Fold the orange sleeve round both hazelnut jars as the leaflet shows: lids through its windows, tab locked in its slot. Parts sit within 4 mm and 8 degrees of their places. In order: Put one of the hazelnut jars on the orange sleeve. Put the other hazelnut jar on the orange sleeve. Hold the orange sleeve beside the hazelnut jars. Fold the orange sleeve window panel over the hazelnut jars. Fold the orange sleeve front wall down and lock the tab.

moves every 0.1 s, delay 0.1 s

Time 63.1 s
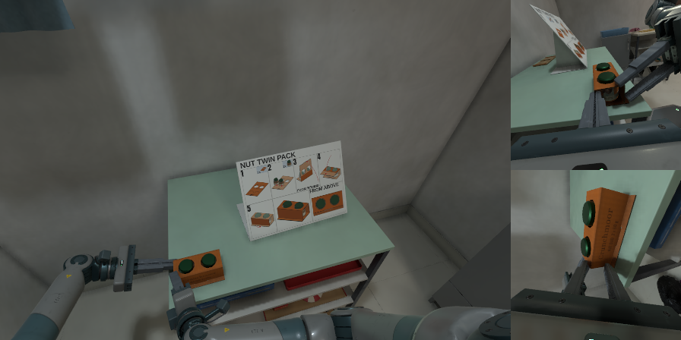C540 R435687342453545576512588455040e551652294 L433689357591534525526500404002e389635262

hold
R500499502
R501499501
R501499500e499498504
R502499498
L502499497
hold
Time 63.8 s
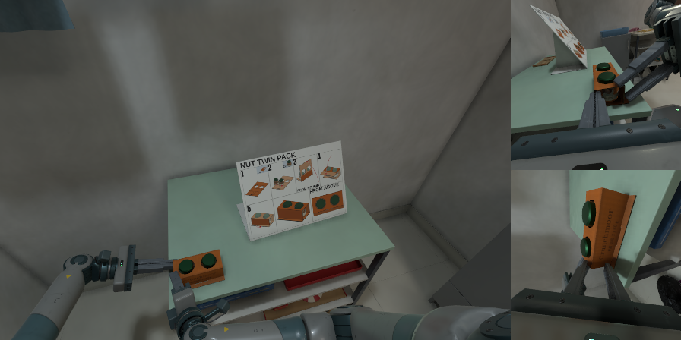C540 R435687341453545576512588454040e551652295 L433689356591534525526500403002e389635262

hold
hold
R503497496 L501499498500500500522
R506493491
R511483483 L497497497
R514473477 L491494497
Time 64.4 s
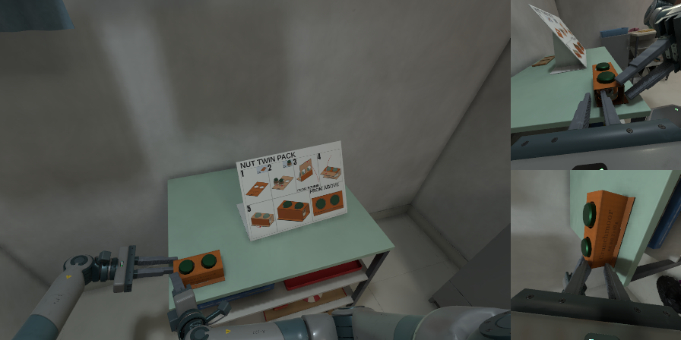C540 R436686340453545576512588455040e552652294 L433689356591534524526500403024e389635261

R515462476 L481488494
R514457478e506500500 L473482492
R511461484 L467474490
R508469488 L466471490
R505482494 L472473491
